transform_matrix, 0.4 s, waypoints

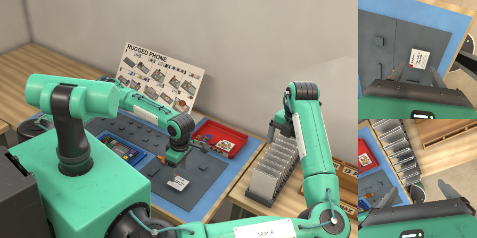R 648 -247 237, 0 0 -100, 0 -100 0, 110. L 453 36 62, 0 1 -100, -98 -22 0, 66. Base. Camera -246 -593 996, 59 54 -60, 70 -72 5
right matrix: 1.000 0.000 -0.002 0.648 0.000 -1.000 0.000 -0.247 -0.002 0.000 -1.000 0.237; gripper: 0.110
left matrix: 0.222 -0.975 -0.004 0.453 -0.975 -0.222 0.005 0.036 -0.006 0.003 -1.000 0.062; gripper: 0.066
base: 0.000 0.000 0.000

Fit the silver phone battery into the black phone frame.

right matrix: 1.000 0.000 -0.002 0.648 0.000 -1.000 -0.001 -0.247 -0.002 0.001 -1.000 0.237
left matrix: 0.180 -0.984 0.006 0.456 -0.984 -0.180 0.004 0.027 -0.003 -0.007 -1.000 0.048
